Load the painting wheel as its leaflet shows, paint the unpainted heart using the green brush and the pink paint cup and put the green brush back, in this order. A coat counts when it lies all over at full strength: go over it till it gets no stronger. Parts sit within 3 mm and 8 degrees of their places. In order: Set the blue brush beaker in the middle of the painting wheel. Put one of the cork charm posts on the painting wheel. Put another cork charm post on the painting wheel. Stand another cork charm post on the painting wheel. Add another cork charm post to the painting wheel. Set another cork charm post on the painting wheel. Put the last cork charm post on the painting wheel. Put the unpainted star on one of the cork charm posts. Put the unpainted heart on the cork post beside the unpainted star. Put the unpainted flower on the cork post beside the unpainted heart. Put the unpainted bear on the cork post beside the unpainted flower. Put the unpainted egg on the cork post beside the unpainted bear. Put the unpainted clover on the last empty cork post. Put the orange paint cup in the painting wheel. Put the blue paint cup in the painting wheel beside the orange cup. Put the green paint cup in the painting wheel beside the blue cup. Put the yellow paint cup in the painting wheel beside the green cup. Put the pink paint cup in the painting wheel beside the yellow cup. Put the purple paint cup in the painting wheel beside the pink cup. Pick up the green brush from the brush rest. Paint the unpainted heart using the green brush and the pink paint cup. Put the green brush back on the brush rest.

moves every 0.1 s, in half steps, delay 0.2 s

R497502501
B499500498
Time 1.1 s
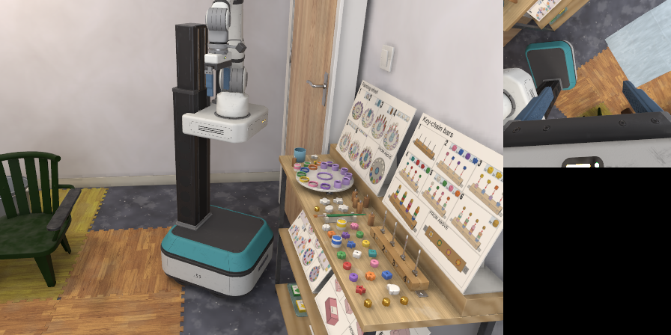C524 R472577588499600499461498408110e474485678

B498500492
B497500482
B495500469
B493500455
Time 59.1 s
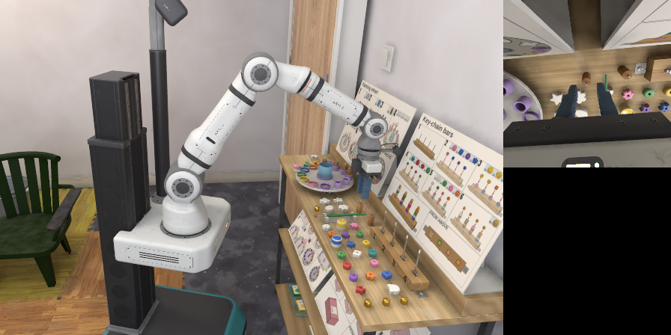C524 R592645531501600500513499401030e499548526

R494542499
R496538497500500500484
R498526498
R498512498
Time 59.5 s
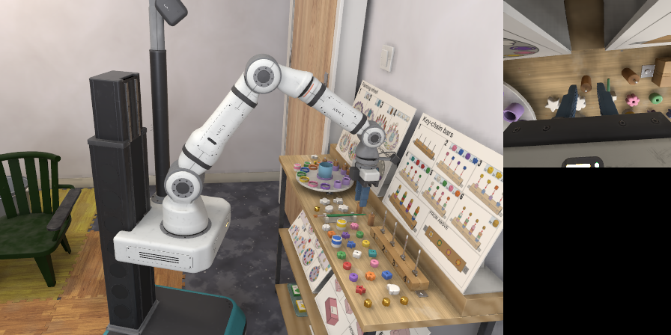C524 R591652531501600500513499401030e501549526

hold
R496502497
hold
hold
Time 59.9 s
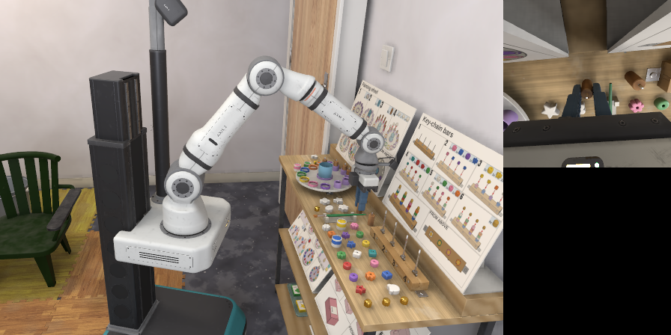C524 R592656531501600499513499401017e502550526

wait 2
R496488499
R497472505
R495448524
R495432546
R493426562
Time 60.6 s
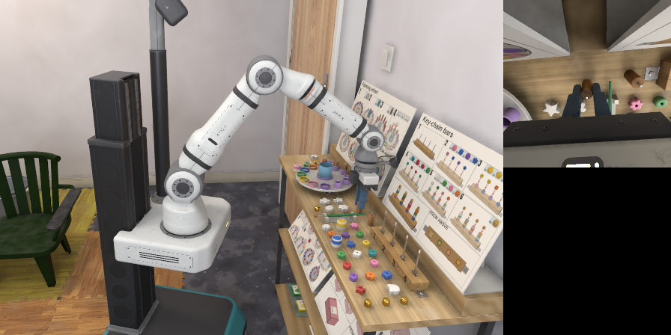C524 R591653531501600499513499401017e501549526

R491434572
R489454583
R491474594
R491490596
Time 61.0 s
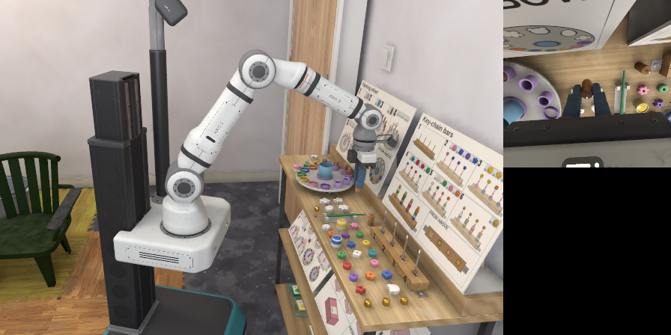C524 R591639543501600499513499401017e496546530

R491498592
R492500570
R493500544
R494500517
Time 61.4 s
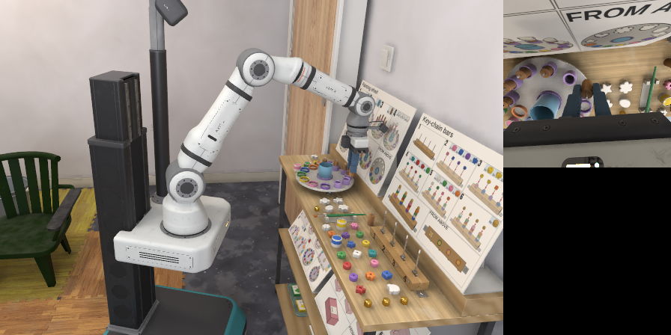C524 R589636563501600499513499401017e495547537

hold
hold
hold
R498500498
